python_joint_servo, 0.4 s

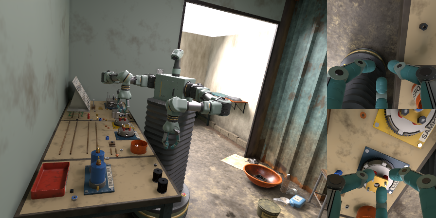R joints 89 38 -79 122 -128 122 82, 412 -149 163, 1 1 -100, -75 66 0, 26, tips 0 -21 146, 19 11 146, -18 11 146. L joints 85 54 -89 102 -128 107 9, 489 310 85, 0 0 -100, 100 -9 0, 24, tips 0 20 147, 17 -10 146, -18 -10 147. Torso joints 390. Base. Camera 1381 847 550, -80 -55 -24, -58 80 13
right.servo_j([1.550, 0.672, -1.376, 2.122, -2.236, 2.136, 1.439])
right.gripper.move(0.026)
right.move_thumb(0.000, -0.021, 0.146)
right.move_index(0.019, 0.011, 0.146)
right.move_middle(-0.018, 0.011, 0.146)
left.servo_j([1.486, 0.948, -1.545, 1.787, -2.225, 1.867, 0.159])
left.gripper.move(0.024)
left.move_thumb(0.000, 0.020, 0.147)
left.move_index(0.017, -0.010, 0.146)
left.move_middle(-0.018, -0.010, 0.147)
torso.move(0.390)
base.move(0.000, 0.000, 0.000)

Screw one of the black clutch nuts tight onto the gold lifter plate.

right.servo_j([1.494, 1.034, -1.353, 2.296, -2.221, 2.111, 1.432])
right.gripper.move(0.017)
right.move_thumb(0.000, -0.018, 0.146)
right.move_index(0.015, 0.009, 0.145)
right.move_middle(-0.014, 0.008, 0.145)
left.servo_j([1.428, 0.792, -1.505, 1.451, -2.250, 1.837, 0.356])
left.gripper.move(0.023)
